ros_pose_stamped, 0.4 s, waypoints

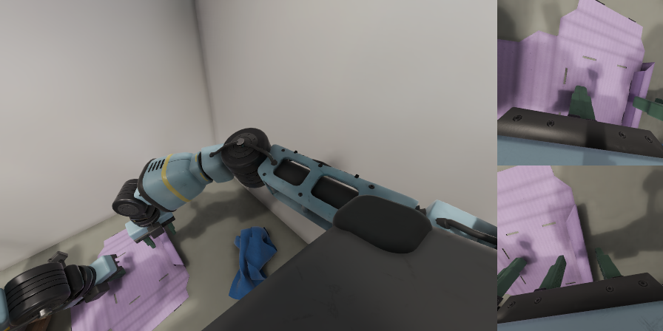R 524 48 49, 1 0 -100, 16 -99 0, 56. L 502 186 16, 34 -23 -91, 10 -95 28, 0. Base. Camera 150 -46 582, 64 -41 -65, -55 -84 0
right_pose: {position: {x: 0.5240, y: 0.0478, z: 0.0487}, orientation: {x: 0.997, y: 0.080, z: 0.006, w: 0.001}}
right_gripper: {position: 0.0560}
left_pose: {position: {x: 0.5020, y: 0.1862, z: 0.0161}, orientation: {x: 0.975, y: 0.075, z: 0.164, w: 0.130}}
left_gripper: {position: 0.0000}
base: {forward: 0.0000, left: 0.0000, turn_left: 0.000}

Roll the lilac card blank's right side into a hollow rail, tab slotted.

right_pose: {position: {x: 0.5279, y: 0.0477, z: 0.0446}, orientation: {x: 0.997, y: 0.080, z: 0.004, w: 0.001}}
left_pose: {position: {x: 0.5037, y: 0.1851, z: 0.0013}, orientation: {x: 0.975, y: 0.076, z: 0.161, w: 0.131}}
left_gripper: {position: 0.0005}
base: {forward: -0.0001, left: 0.0000, turn_left: 0.000}
